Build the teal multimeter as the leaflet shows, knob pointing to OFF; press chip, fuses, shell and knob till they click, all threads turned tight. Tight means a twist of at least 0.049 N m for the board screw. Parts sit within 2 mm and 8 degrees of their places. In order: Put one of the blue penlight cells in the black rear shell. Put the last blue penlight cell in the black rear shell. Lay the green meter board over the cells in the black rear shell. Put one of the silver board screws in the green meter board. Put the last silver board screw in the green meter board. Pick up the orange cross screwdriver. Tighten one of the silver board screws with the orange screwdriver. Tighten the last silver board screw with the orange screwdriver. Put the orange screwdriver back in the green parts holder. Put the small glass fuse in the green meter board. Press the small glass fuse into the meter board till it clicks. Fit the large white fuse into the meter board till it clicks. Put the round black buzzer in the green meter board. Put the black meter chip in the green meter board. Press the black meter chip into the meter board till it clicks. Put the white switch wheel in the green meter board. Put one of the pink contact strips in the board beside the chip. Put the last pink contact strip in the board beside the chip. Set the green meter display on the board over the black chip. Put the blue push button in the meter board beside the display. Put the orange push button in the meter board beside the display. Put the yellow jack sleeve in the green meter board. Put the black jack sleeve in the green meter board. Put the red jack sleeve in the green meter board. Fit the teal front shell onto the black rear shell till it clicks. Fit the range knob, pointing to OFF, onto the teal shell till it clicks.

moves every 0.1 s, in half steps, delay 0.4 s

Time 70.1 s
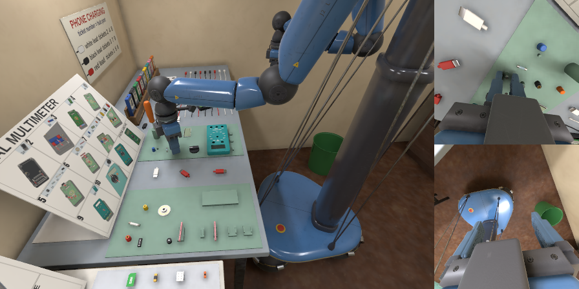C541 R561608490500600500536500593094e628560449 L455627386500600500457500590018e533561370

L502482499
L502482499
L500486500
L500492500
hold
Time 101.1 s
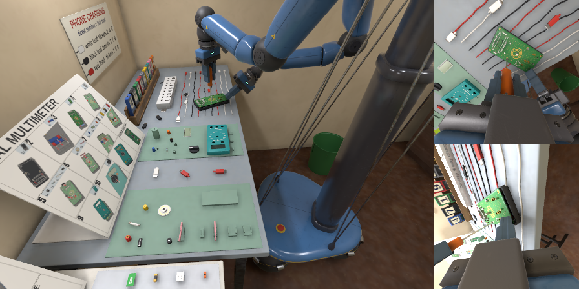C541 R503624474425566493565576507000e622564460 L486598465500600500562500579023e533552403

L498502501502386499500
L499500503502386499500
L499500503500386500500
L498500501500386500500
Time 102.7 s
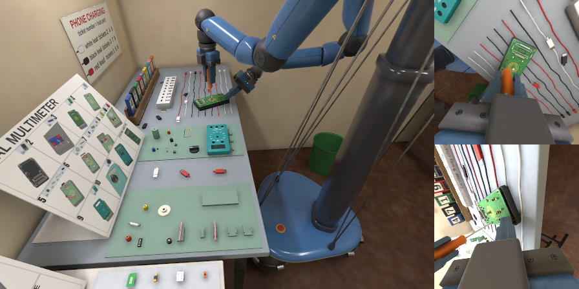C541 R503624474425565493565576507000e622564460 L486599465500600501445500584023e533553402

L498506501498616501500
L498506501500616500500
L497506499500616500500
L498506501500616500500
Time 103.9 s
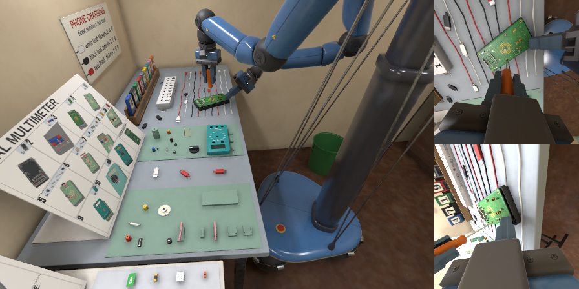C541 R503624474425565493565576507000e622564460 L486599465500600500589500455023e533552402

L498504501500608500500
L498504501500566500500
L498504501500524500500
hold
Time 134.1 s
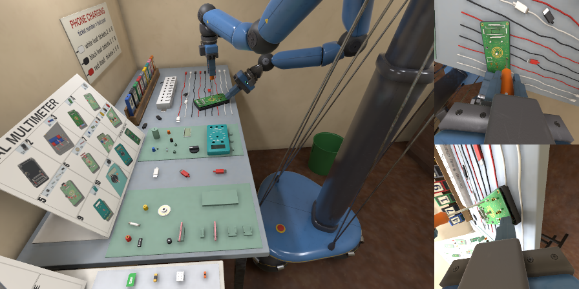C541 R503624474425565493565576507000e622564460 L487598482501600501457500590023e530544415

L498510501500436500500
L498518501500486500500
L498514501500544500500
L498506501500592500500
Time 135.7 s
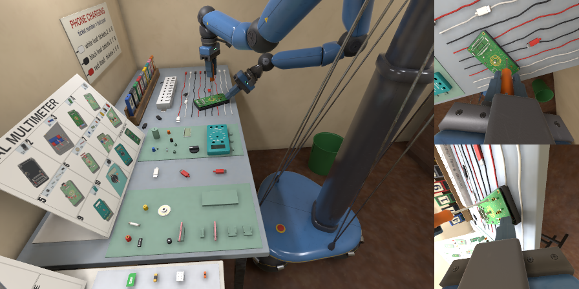C541 R503624474425565493565576507000e622564460 L487599482501600500564499577023e530543415

L498506501498616501500
L497506499500616500500
L497506499501616502500
L497506499501616502500
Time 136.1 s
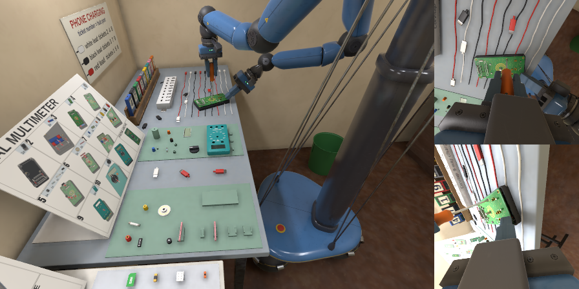C541 R503624474425565493565576507000e622564460 L487599482501600500599499511023e530543415

L496506501499616503500
L496506501498616501500
L496506501500616500500
L496506499501606502500
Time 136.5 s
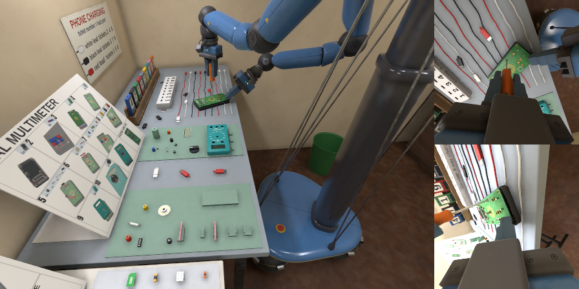C541 R503624474425565493565576507000e622564460 L488599482499600500564500423023e530544415

L497506499501566502500
L496506501501524502500
hold
hold
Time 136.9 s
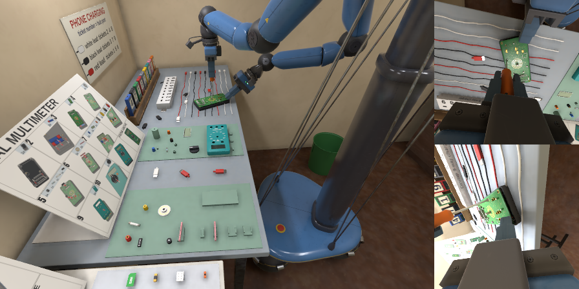C541 R503624474425565493565576507000e622564460 L487600482500600500494500400023e530543415

L496496501
L496488501501494502500
L496488501500454500500
L500496500500410500500
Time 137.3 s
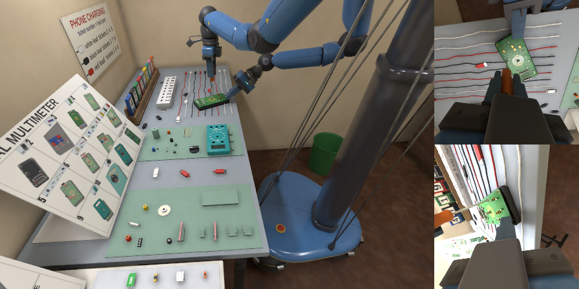C541 R503624474425565493565576507000e622564460 L487600482499600500475500403023e530544415

L498500501500390500500
L498500501499386498500
L498500501499386498500
L498500501500386500500
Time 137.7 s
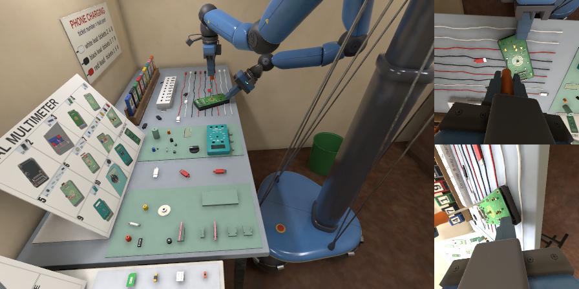C541 R503624474425566493565576507000e622564460 L487598482499600500510500401023e531544415

L500502500500386500500
L500502500499386498500
L498500501499386498500
L498500501500386500500
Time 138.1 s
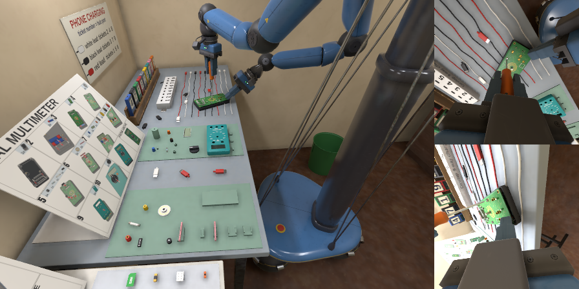C541 R503624474425566493565576507000e622564460 L487597482499600499583500444023e530543415

L498502501500388500500
L499502503500386500500
L499500503500386500500
L501500502500386500500
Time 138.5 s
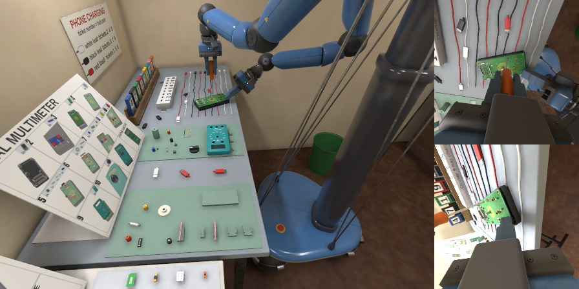C541 R503624474425565493565576507000e622564460 L487597482500600499599500517023e530543415

L500500500500386500500
L498500501500386500500
L498502501502386499500
L499502503502386499500
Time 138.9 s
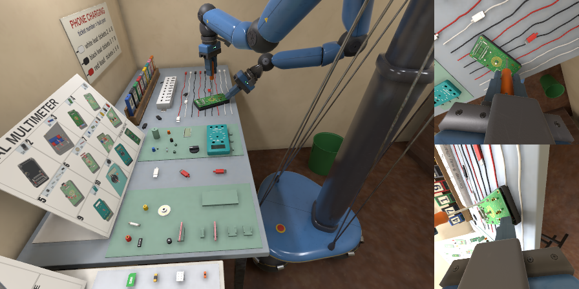C541 R503624474425565493565576507000e622564460 L487598482501600499551500586023e530543415

L498500501499386498500
L498500501500388500500
L498500501500386500500
L499502503500394500500
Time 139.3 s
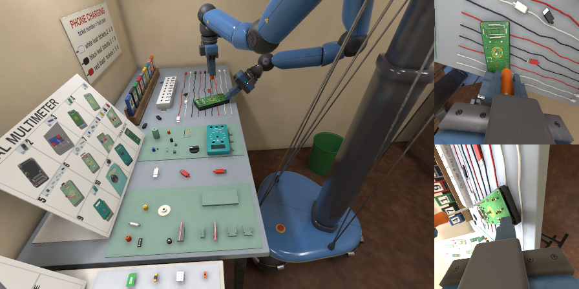C541 R503624474425565493565576507000e622564460 L487598482501600501467500594023e530544415

L497510503500434500500
L498518501500486500500
L498514501500546500500
L498506501500590500500
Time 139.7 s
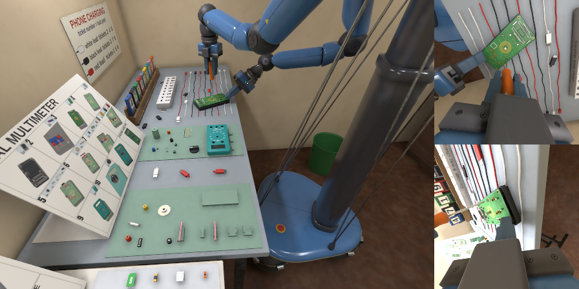C541 R503624474425565493565576507000e622564460 L487598482500600501407500536023e530544414

L498506501500610500500
L498506501500616500500
L498506501500616500500
L498506501500616500500
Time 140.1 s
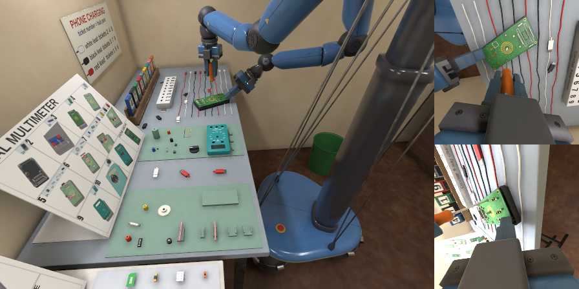C541 R503624474425565493565576507000e622564460 L487600482500600501409500541023e530544415

L498504501500616500500
L498504501500616500500
L498504501500616500500
L498504501500616500500
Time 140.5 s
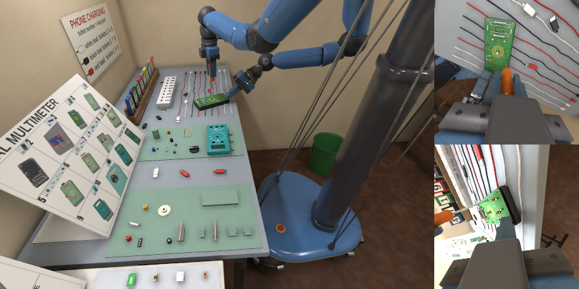C541 R503624474425565493565576507000e622564460 L487600482501600500472500596023e530543415

L498504501500616500500
L498504501500616500500
L498504501500616500500
L497504499501616502500
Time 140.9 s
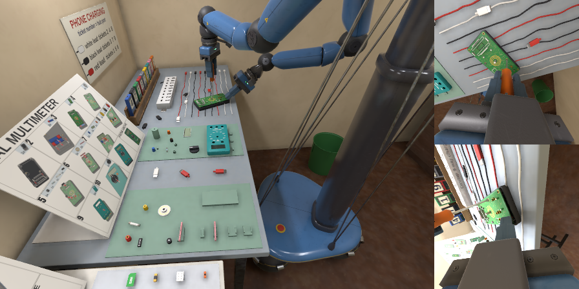C541 R503624474425565493565576507000e622564460 L487600482501600500556500583023e530543415

L497504499501616502500
L498504501499614503500
L498504501498614501500
L496504501498616501500
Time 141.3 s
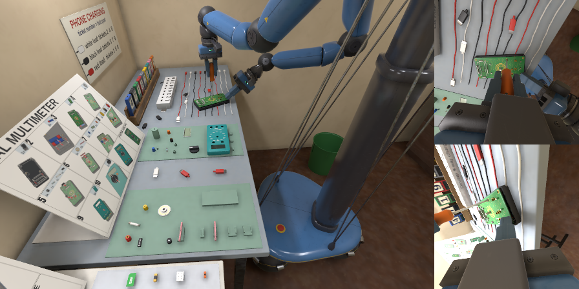C541 R503624474425565493565576507000e622564460 L487600482501600499599499511023e530543416

L496504499500616500500
L497504499501614502500
L498504501501614502500
L496502501499606503500
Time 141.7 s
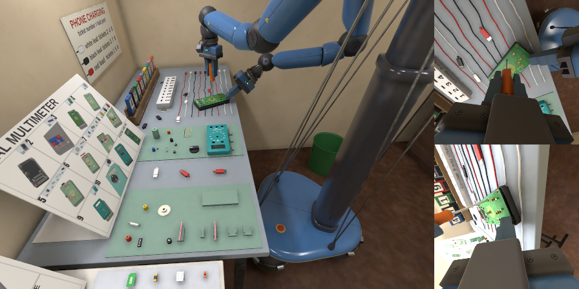C541 R503624474425565493565576507000e622564460 L487600482500600499564500423023e530543415

L496494501500566500500
L496486501500514500500
L496488501501454502500
L498496501500408500500
